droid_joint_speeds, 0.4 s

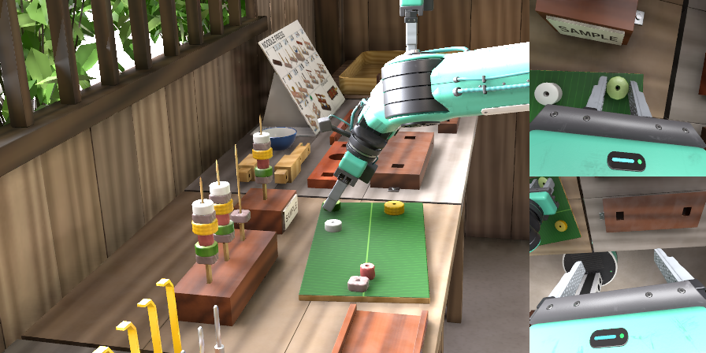R joints 103 73 -85 118 -79 103 -134, 472 -381 309, 0 0 -100, 0 -100 0, 110. L joints 83 -8 -110 73 56 -65 -92, 633 -178 32, 49 -6 -87, -12 -99 0, 34. Torso joints 601. Camera 476 1330 608, 18 -93 -32, -98 -17 -6

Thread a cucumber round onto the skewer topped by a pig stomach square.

[0.00, 0.00, 0.00, 0.00, 0.00, 0.00, 0.00, 0.00, 0.24, 0.18, 0.10, 0.25, 0.17, -0.10, -0.07, 0.71, 0.000]
